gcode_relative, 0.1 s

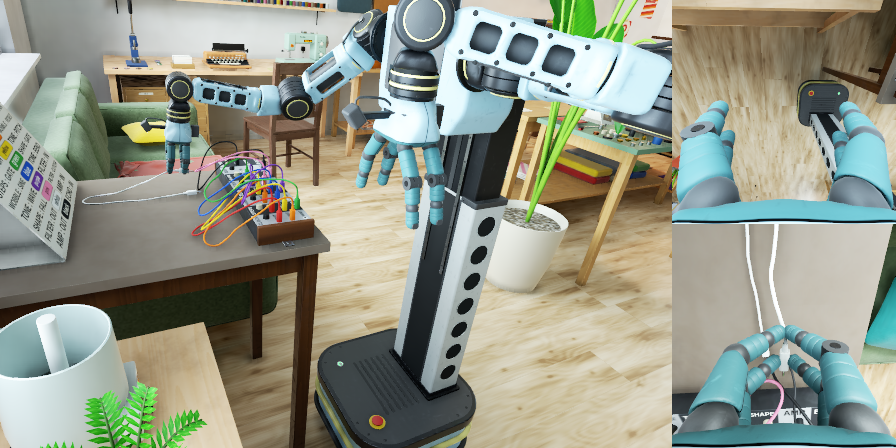R 564 -400 71, 10 -3 -99, -3 -100 3, 0, tips 19 -5 132, 19 7 132, -19 11 131, -19 -11 130. L 369 362 290, 0 0 -100, 0 -100 0, 112, tips 19 66 131, 19 -66 131, -19 -66 131, -19 66 131. Base. Camera 701 817 525, -42 -79 -46, -90 43 8

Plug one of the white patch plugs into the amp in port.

T1 G91 G1 X-6.1 Y0.1 Z19.6 A-1.4 B-5.3 C0.0 S0.0
T2 G91 G1 X-0.5 Y0.0 Z0.2
